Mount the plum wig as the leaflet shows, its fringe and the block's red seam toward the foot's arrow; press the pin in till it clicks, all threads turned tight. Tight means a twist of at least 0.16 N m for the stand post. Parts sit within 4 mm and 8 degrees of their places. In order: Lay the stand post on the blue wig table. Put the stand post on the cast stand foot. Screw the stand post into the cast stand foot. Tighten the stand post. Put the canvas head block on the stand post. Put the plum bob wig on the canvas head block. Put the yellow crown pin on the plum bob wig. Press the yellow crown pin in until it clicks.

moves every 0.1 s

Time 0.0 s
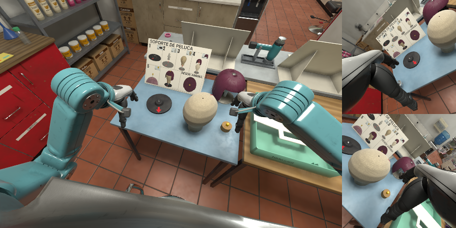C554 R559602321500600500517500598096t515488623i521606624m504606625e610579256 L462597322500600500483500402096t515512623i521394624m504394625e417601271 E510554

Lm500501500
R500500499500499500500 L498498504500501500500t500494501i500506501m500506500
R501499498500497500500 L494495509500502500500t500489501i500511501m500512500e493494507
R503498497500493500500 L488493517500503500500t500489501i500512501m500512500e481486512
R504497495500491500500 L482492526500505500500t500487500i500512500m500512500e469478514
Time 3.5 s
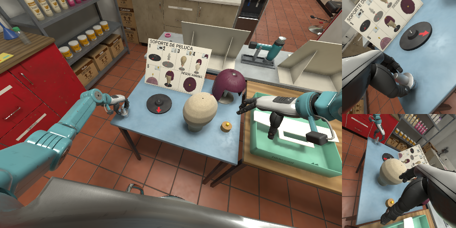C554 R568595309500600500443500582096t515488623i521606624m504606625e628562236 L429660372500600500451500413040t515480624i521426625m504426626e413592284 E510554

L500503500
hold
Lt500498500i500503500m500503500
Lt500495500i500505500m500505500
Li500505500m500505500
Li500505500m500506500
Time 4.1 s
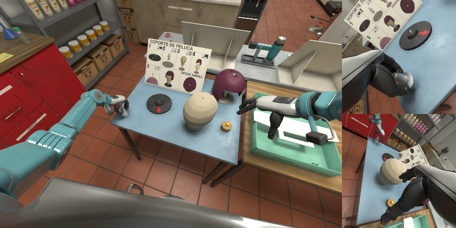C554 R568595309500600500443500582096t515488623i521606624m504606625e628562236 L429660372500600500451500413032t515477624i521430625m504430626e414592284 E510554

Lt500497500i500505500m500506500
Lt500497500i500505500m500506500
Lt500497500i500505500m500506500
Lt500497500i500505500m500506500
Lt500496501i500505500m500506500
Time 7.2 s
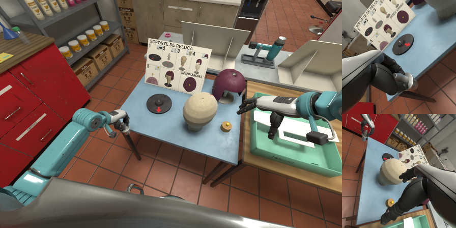C554 R568595309500600500443500582096t515488623i521606624m504606625e628562236 L442647336500600501464501407016t515471624i522439625m504441626e402601249 E510554

L516498478
L512499485499498500500
R500500500 L506499493
hold
hold
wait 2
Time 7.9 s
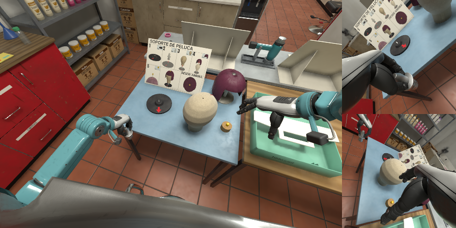C554 R568595309500600500443500582096t515488623i521606624m504606625e628562236 L446647330500600500466500406016t515471624i522439625m504441626e405603243 E510554

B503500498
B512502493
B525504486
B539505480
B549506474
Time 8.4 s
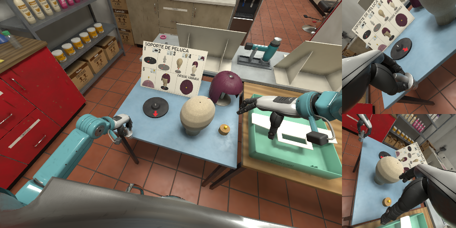C554 R568595309500600501443500582096t515488623i521606624m504606625e628562237 L446647331500600500466500406016t515471624i522439625m504441626e405603244 E510554

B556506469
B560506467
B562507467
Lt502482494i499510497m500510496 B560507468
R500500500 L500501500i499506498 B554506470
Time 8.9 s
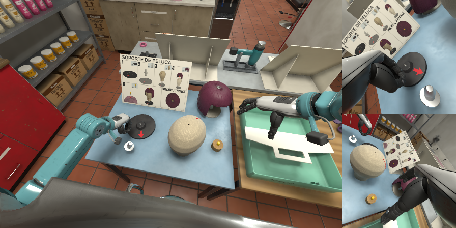C554 R568595309500600500443500582096t515488623i521606624m504606625e628562236 L446647330500600500466500406000t516458621i521448622m505447623e405603243 E510554

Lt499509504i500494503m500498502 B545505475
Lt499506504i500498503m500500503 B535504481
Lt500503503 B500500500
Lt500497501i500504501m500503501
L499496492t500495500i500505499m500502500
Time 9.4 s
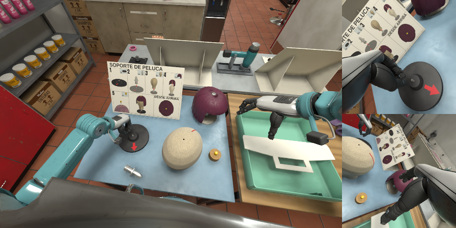C554 R568595309500600500443500582096t515488623i521606624m504606625e628562235 L446647330500600499466499406000t515462624i521446626m504449626e405603243 E510554

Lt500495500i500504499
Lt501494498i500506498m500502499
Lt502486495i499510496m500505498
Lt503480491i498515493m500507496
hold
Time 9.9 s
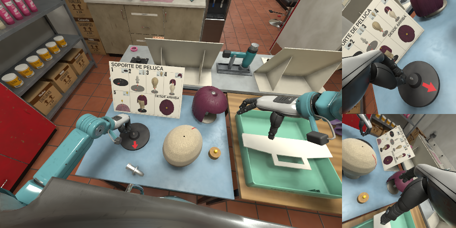C554 R568595309500600501443500582096t515488623i521606624m504606625e628562237 L446647331500600500466500406000t514457624i520450625m504452625e405603245 E510554

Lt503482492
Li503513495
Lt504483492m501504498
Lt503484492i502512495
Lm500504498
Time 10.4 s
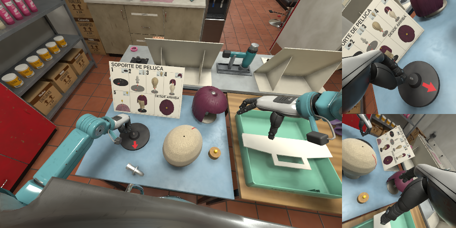C554 R568595309500600500443500582096t515488623i521606624m504606625e628562236 L446647331500600500466500406000t515456623i524451625m504452624e405603244 E510554

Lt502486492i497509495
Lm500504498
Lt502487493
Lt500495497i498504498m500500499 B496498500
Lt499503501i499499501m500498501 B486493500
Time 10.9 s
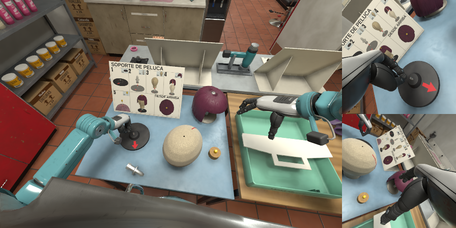C554 R568595309500600500443500582096t515488623i521606624m504606625e628562235 L446647330500600500466500406000t514455621i523451624m503452624e405603243 E510554

Lt499504501i499498501m500497501 B474486501
Lm500498501 B462480502
B453475502
Lt500497499i500503499m500502499 B448472501
Lt502488496i499508497m501504498 B448472501
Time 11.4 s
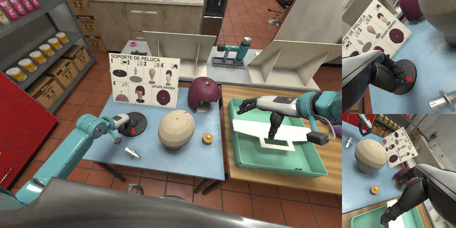C554 R568595309500600500443500582096t515488623i521606624m504606625e628562236 L446647331500600500466500406000t513459622i522449625m503450625e405603244 E510554

Lt502483493i498512495m501506497 B452474502
Lt502488496i499508497m501504498 B458478502
Lt501498499i499502499m500502499 B468483501
Lt500504501i499498501m500500501 B480490501
hold
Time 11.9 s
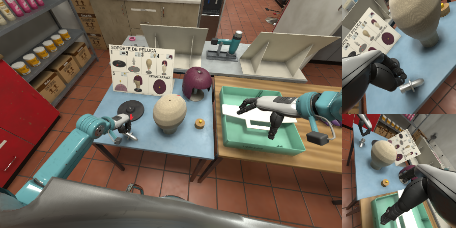C554 R568595309500600501443499582096t515488623i521606624m504606625e628562237 L446647331500600500466500406000t514457622i523450625m503450625e405603245 E510554

hold
Lm500500499
hold
Lm501501499
hold
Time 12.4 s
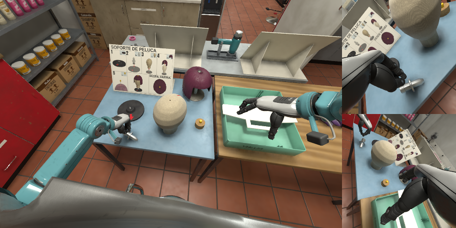C554 R568595309500600500443500582096t515488623i521606624m504606625e628562236 L446647331500600500466500406000t513459622i522449626m504450625e405603244 E510554

Lt500500501
Li500501500
Lt500499500
Li500502499
hold
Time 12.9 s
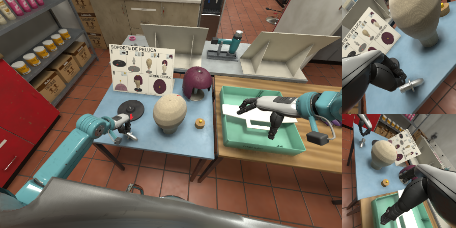C554 R568595309500600500443500582096t515488623i521606624m504606625e628562236 L446647331500600500466500406000t514458623i522449626m504450625e405603244 E510554

L501501500501500502500t499502501i500498500m500497500
L501501500502501504500t499513502i501487502m500491501
L503502501503502507500t499523502i500478501m500481501
L504503501504502511500t500524501i500478501m500478501
L505504502506503514500i499483499m500485500
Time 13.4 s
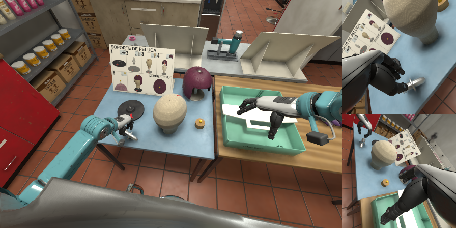C554 R568595309500600500443500582096t515488623i521606624m504606625e628562236 L446648331490599504464500407030t513477625i523431627m504434626e407604244 E510554

L506505502507504516500t501507500i499491499m500489500
L507506502508504517500m500494499
L507506502508503517500t501500500
L506505502507503516500
L505505501506503515500t501500500
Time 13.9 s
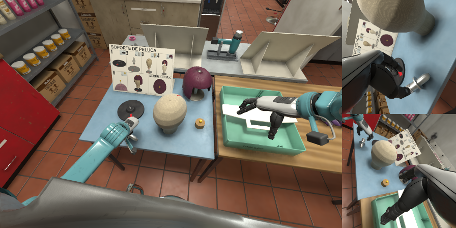C554 R568595309500600500443500582096t515488623i521606624m504606625e628562236 L448650333462591518459501409047t514484624i522422626m504423625e414607243 E510554

L504504501505503512500t501500500
L503503500504502508500
L501502500502501505500
hold
hold
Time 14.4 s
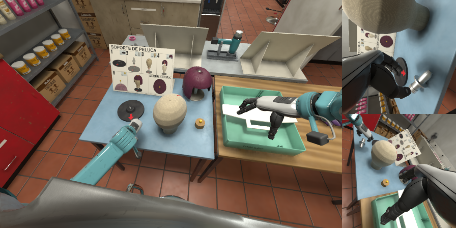C554 R568595309500600500443500582096t515488623i521606624m504606625e628562236 L449652333451584524456500410047t515484624i522422626m504422625e418608243 E510554

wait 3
L500501500
hold
hold
L500501500
L500506500
L500513499
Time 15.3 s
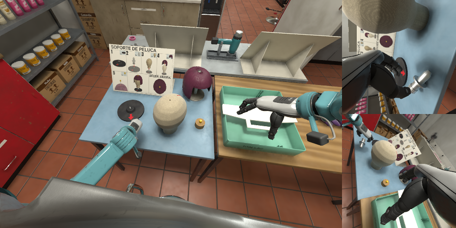C554 R568595309500600500443500582096t515488623i521606624m504606625e628562236 L449653333451584524456500410047t515484624i522422626m504422625e418608243 E510554

L501520499
L500523500
L500523500
L500521500
L500520500
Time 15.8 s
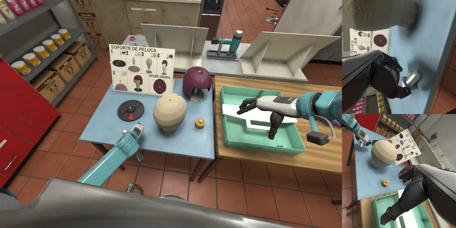C554 R568595309500600500443500582096t515488623i521606624m504606625e628562236 L449664333451584524456500410047t515484624i522422626m504422625e420609242 E510554

L500519500
L500517500
L501513500500501499500
L501508500
L500503500
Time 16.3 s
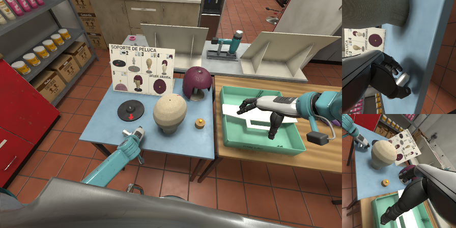C554 R568595309500600500443500582096t515488623i521606624m504606625e628562236 L449672333451584524455500411047t515484624i522422626m504422625e422609243 E510554

hold
Lt501497500i499504499m500502500
Lt501495500i499506499m500505500
Li500506500
Lt500495500i500504500m500505500
Lt500496500i500504500m500505500
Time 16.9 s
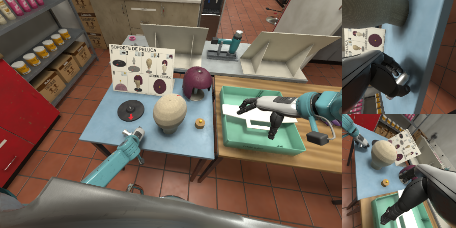C554 R568595309500600500443500582096t515488623i521606624m504606625e628562236 L449672333452584524455500411036t515479624i521428625m504427625e422609243 E510554

Lt500496500i500505500m500505500
Lt500496500m500505500
Lt500496500i500504500m500505500
Lt500495500i500505500m500505500
Lt500495500i500505500m500505500
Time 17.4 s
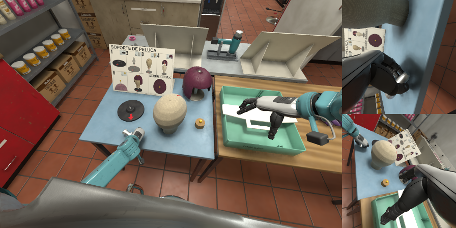C554 R568595309500600500443500582096t515488623i521606624m504606625e628562236 L449672333452584524455500411024t516474625i521435625m504435625e422609243 E510554

Lt500495500i500505500m500505500
Lt500499500i500501500m499500500
Lt500491497i500505498m500502499
Lt501483495i499510497m500504498
Lt502478492i499513495m501506497
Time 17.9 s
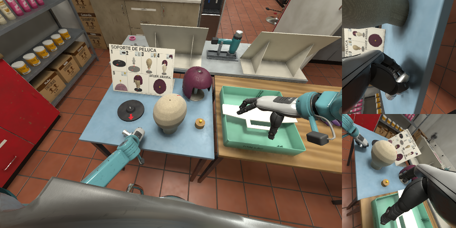C554 R568595309500600500443500582096t515488623i521606624m504606625e628562236 L449672333451584524455500411019t515471624i521437625m504437625e422609243 E510554

Lt502480493
Lt502479493i500514495m500507497
hold
hold
hold
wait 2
